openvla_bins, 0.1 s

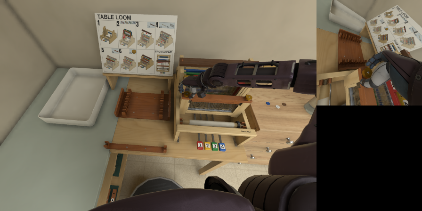R 131 -55 632, -1 56 83, -69 -60 40, 39, tips 13 14 104, 20 65 105, 5 65 105, -8 34 55, -18 33 50. Base. Head -10 56. Camera 1487, 0 -56 -83

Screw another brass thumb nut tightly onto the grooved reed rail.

128 128 128 128 128 128 97 128 128 128 128 128 128 128 128 128 128 128 128 128 128 128 128 128 128 128 128
